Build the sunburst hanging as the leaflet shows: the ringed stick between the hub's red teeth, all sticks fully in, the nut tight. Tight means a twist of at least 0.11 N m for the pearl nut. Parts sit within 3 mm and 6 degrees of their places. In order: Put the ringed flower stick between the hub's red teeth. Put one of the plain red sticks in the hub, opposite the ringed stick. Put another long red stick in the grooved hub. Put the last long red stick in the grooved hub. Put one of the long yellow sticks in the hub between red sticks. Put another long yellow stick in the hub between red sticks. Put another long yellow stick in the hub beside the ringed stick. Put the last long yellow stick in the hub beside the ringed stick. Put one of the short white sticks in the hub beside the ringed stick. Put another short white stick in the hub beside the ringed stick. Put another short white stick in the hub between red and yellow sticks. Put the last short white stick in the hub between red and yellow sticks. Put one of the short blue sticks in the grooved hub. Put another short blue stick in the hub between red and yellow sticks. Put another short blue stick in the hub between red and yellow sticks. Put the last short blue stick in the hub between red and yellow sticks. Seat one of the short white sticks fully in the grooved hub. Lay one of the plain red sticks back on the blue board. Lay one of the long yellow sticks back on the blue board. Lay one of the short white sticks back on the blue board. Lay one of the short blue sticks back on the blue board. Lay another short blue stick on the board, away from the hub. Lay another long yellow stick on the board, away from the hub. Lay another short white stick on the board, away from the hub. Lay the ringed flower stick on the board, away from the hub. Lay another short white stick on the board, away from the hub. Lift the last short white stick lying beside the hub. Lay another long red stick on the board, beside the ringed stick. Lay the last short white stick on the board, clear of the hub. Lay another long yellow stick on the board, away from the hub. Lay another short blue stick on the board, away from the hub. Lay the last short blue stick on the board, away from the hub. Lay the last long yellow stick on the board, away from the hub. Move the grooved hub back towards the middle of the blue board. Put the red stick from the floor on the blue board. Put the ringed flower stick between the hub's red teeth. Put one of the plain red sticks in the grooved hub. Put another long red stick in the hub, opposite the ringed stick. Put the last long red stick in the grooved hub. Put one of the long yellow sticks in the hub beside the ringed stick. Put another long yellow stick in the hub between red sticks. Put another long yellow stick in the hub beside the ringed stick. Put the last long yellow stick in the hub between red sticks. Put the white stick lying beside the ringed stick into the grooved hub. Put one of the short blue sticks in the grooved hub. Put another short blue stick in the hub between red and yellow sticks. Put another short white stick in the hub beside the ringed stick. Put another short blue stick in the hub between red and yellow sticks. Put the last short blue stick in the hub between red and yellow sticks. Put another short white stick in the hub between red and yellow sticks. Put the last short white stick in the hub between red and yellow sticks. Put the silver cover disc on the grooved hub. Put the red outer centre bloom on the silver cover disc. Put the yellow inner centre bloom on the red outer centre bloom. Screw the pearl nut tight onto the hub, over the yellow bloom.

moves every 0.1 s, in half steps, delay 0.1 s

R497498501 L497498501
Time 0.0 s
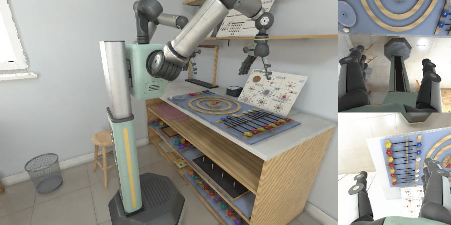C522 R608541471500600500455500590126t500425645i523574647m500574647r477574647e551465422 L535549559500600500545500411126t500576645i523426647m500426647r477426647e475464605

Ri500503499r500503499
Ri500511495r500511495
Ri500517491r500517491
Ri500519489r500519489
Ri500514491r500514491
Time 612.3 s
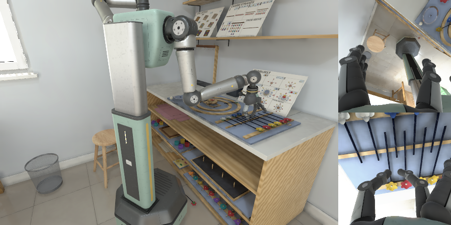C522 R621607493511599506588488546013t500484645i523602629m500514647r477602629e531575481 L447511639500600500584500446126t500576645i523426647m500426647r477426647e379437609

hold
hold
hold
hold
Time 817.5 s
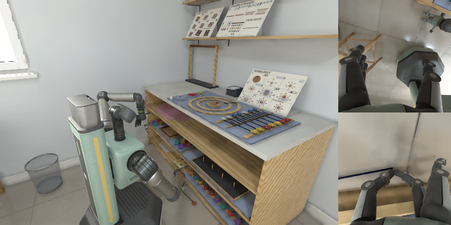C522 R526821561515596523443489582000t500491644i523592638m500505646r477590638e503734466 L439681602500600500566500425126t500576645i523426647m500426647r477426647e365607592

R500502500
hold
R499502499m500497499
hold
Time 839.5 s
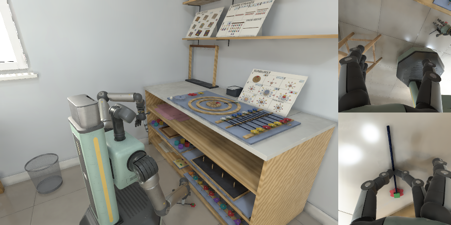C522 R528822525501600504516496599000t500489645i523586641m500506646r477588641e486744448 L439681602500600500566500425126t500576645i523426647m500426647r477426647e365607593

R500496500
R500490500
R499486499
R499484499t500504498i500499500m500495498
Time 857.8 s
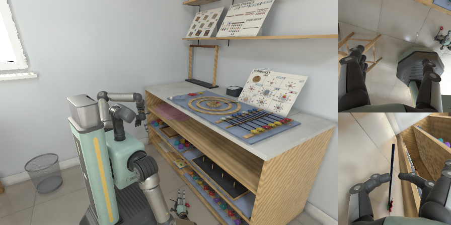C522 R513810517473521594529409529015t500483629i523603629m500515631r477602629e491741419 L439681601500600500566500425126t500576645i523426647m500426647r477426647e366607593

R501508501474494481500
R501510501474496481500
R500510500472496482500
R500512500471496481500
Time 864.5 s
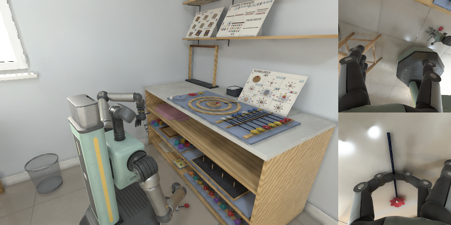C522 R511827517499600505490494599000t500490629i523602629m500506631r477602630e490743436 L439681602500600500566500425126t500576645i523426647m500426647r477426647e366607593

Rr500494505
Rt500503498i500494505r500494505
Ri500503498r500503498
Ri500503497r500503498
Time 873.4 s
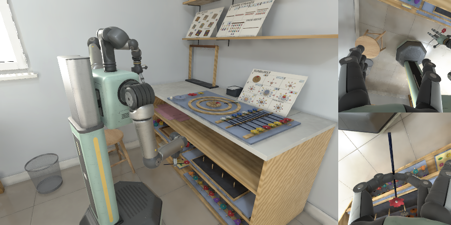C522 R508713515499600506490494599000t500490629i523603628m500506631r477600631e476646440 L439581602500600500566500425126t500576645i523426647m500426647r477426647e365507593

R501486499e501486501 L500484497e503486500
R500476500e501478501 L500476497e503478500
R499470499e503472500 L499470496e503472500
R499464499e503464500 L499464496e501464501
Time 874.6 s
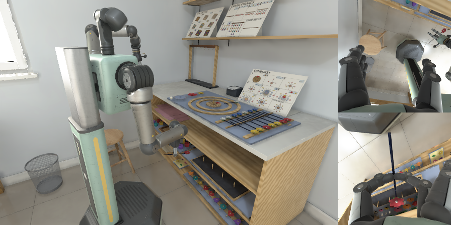C522 R509689516499600506490494599000t500490629i523603628m500506631r477600631e473624442 L439557602500600500566500425126t500576645i523426647m500426647r477426647e365484592

R500456497e500458503 L500456497e503458500
R501458499e503458500 L499458496e503458500
R500458497e503458500 L499456496e503458500
R500458497e504458499 L500458497e501460501
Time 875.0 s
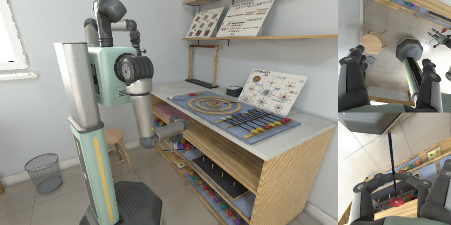C522 R509680515499600505490494599000t500490629i523603628m500506631r477600631e473615442 L439547602500600500566500425126t500576645i523426647m500426647r477426647e365474592

R500456500e500458503 L500456497e503458500
R500458500e501458501 L500456497e503458500
R499456499e500458503 L500454497e503458500
R500458497e503460500 L500458497e503458500
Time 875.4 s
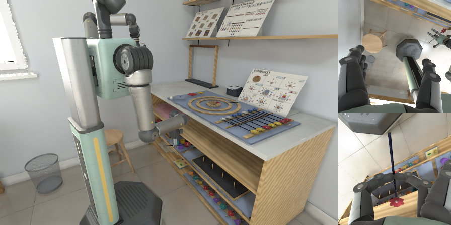C522 R508670516499600506490494599000t500490629i523603628m500506631r477600631e473605442 L439537602500600500566500425126t500576645i523426647m500426647r477426647e366465592

R500460497e504458499 L500460497e503458500
R500458497e501458501 L499456496e503458500
R500458497e503458500 L499458496e501460501
R499456499e501458501 L500456497e503458500
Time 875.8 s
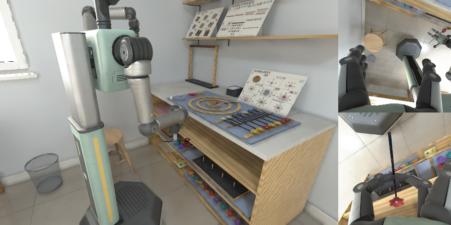C522 R509662515499600506490494599000t500490629i523603628m500506631r477600631e473596442 L439529602500600500566500425126t500576645i523426647m500426647r477426647e365456592

R500456497e500458503 L500456497e503458500
R500456500e498458504 L500454497e503458500
R500456500e501458501 L499456496e503458500
R500458497e504458499 L499458496e503458500
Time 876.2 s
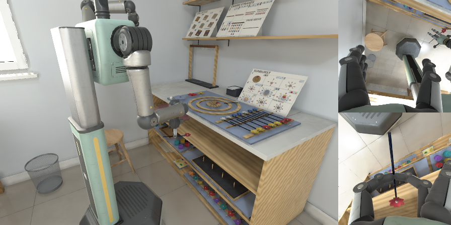C522 R508651516499600506490494599000t500490629i523603628m500506631r477600631e473587442 L439519602500600500566500425126t500576645i523426647m500426647r477426647e365447592

R500458497e503458500 L500456497e503458500
R500460497e506458500 L500458497e503458500
R500458497e501458501 L499456496e503458500
R500456497e500458503 L499456496e503458500
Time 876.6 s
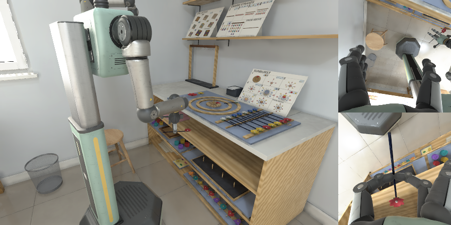C522 R509642515499600506490494599000t500490629i523603628m500506631r477600631e473578442 L439510602500600500566500425126t500576645i523426647m500426647r477426647e365438592

R499458499e503458500 L500458497e504458502
R499460499e506458500 L500460497e504460502
R500460497e507458499 L502460496e503460503
R501466499e516458491 L500466494e503462503
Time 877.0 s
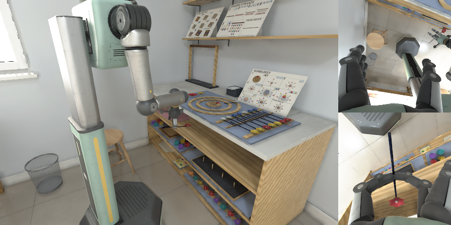C522 R509634516499600506490494599000t500490629i523603628m500506631r477600631e474569442 L439501602500600500566500425126t500576645i523426647m500426647r477426647e366429592

R501474499e517464489 L499472496e503468503
R500484497e510478496 L499482496e501480501
R497490497e501492501 L499490496
Re499498501
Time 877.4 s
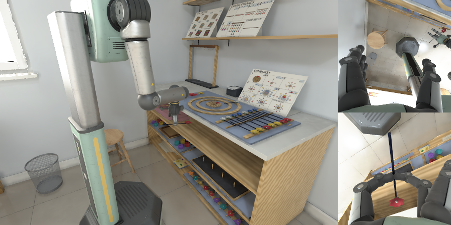C522 R508631516499600505490495599000t500490629i523603628m500506631r477600631e476563440 L439499602500600500566500425126t500576645i523426647m500426647r477426647e365424593

hold
L500496497
hold
hold
Re511500503
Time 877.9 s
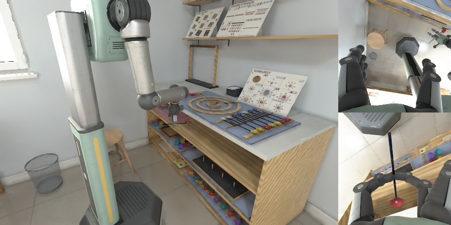C522 R508631516499600505490494599000t500490629i523603628m500506631r477600631e476563440 L439498602500600500566500425126t500576645i523426647m500426647r477426647e365424592

Re530496502
R501498499e545494501
Re552490500
Re557488496
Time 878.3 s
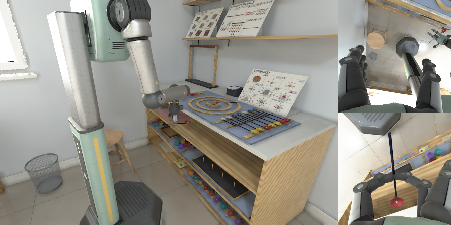C522 R508631516500600506490494599000t500490629i523603628m500506631r477600631e485562439 L439498602500600500566500425126t500576645i523426647m500426647r477426647e365424592

Re561486495
Re564482495
R500498500e564478495
Re565474496
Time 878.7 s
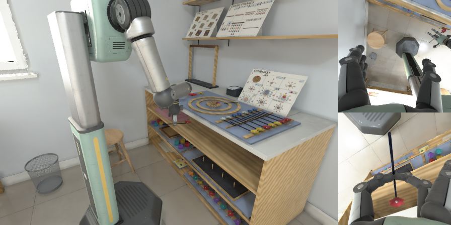C522 R508631516500600505490495599000t500490629i523603628m500506631r477600631e498558438 L439498602500600500566500425126t500576645i523426647m500426647r477426647e365424592

Re562474499
Re561472500
Re561468503
Re558466506
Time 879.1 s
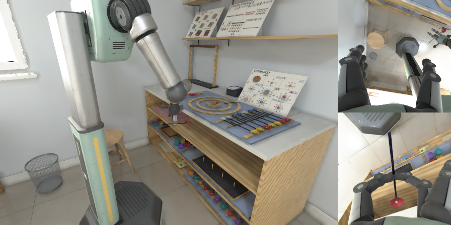C522 R508631516500600505490495599000t500490629i523603628m500506631r477600631e511552438 L439498602500600500566500425126t500576645i523426647m500426647r477426647e365424592

Re555464508
Re552464511
Re551462515
Re546460517
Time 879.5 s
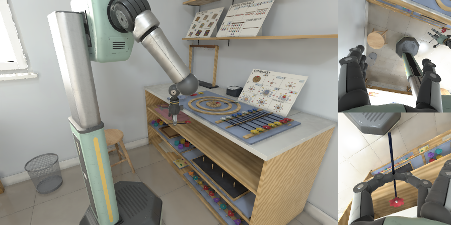C522 R509631515500600505490495599000t500490629i523603628m500506631r477600631e523544440 L439498602500600500566500425126t500576645i523426647m500426647r477426647e365424592

R502496493501502501500e535468508
R503494483501506501500e524478494
R507490463500512500500
R511484445500518500500
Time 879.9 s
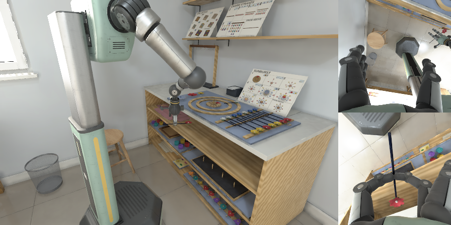C522 R510630510500600506497494600000t500490629i523603628m500506631r477600631e528539438 L439498602500600500566500425126t500576645i523426647m500426647r477426647e365424592

R518480420500528500500
R524476400500536500500
R527474386500540500500
R529470376500544500500
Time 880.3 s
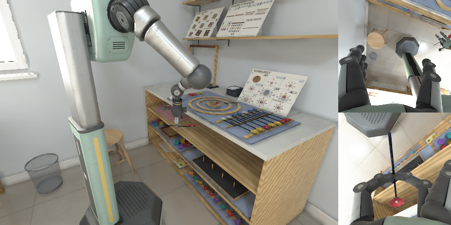C522 R515624488501600506525494597000t500490629i523603628m500506631r477600631e530533418 L439498602500600500566500425126t500576645i523426647m500426647r477426647e365424592

R529468371500548500500
R530470372500548500500
R530470372500548500500
R530470372500546500500
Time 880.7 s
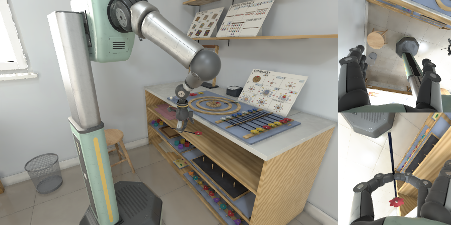C522 R521618463503600505554494584000t500490629i523603628m500506631r477600631e530515392 L439498601500600500566500425126t500576645i523426647m500426647r477426647e365424592

R530468372500546500500
R529468371501548499500
R530468372501548499500
R530468372500546500500
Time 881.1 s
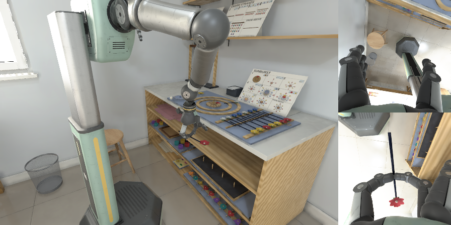C522 R528612435505600504580493559000t500490629i523603628m500506631r477600631e528487377 L439498601500600500566500425126t500576645i523426647m500426647r477426647e365424592

R527470378500544500500
R526472387500542500500
R522476404500534500500
R516480424501528499500
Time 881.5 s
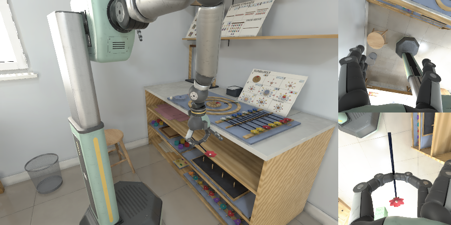C522 R534605409506600502595493529000t500490629i523603628m500506631r477600631e526466375 L439498601500600500566500425126t500576645i523426647m500426647r477426647e366424592

R509486445501520499500
R505492465500512500500
R500496483500506500500
hold
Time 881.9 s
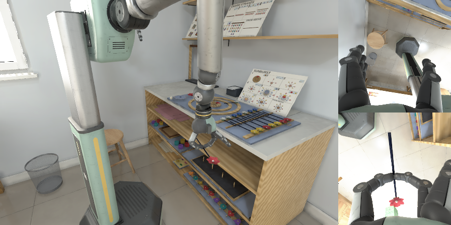C522 R536604402507600502598493521000t500490629i523603628m500506631r477600631e525460375 L439498601500600500566500425126t500576645i523426647m500426647r477426647e366424592

hold
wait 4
R496498498
hold
R497498500
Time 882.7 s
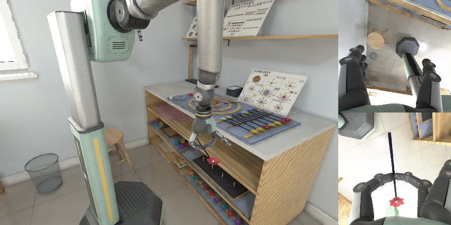C522 R535604402507600502598493521000t500490629i523603628m500506631r477600631e525460375 L439498601500600500566500425126t500576645i523426647m500426647r477426647e366424592

hold
B501500501
B507499505
B518497513
B530495521
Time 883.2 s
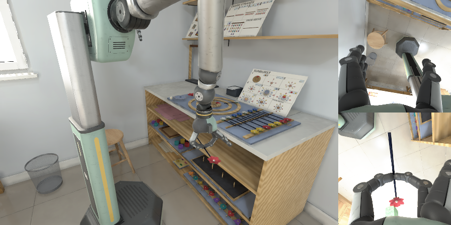C522 R539604405507600502597492523000t500490629i523603628m500506631r477600631e530460379 L438498603501600501567500426126t500576645i523426647m500426647r477426647e367424593

B539494528
B547493534
R504500505498500501500 B552493538
B555493540
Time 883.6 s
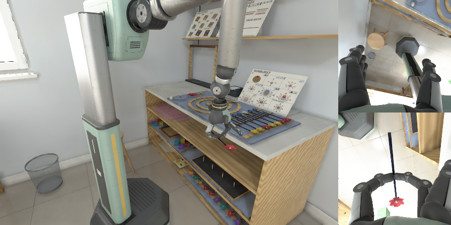C522 R562604429506600503594493532000t500490629i523603628m500506631r477600631e554460402 L444498616500600501574500433126t500576645i523426647m500426647r477426647e371424599

B556493541
B554493540
B549493537
B543494532
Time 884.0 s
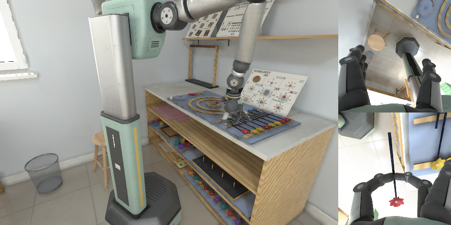C522 R586604461506600503590493543000t500490629i523603628m500506631r477600631e581460433 L446498633500600500582500442126t500576645i523426647m500426647r477426647e375424606

B535495525
B525496518
B513498510
hold
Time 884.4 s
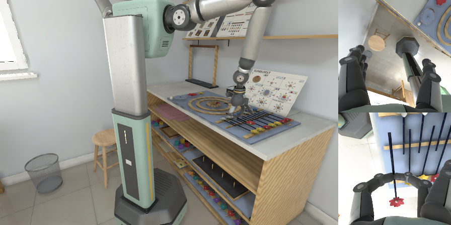C522 R596604478506600503587494548000t500490629i523603628m500506631r477600631e593460449 L446498641500600500585500447126t500576645i523426647m500426647r477426647e377424610

hold
hold
hold
hold
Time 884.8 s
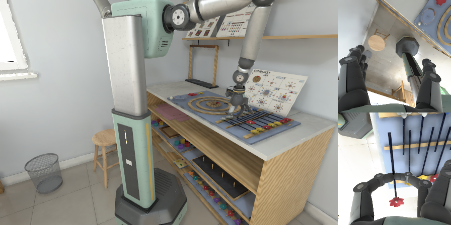C522 R595604477506600504587493548000t500490629i523603628m500506631r477600631e593460449 L445498639500600501585500447126t500576645i523426647m500426647r477426647e377424610

hold
hold
hold
hold
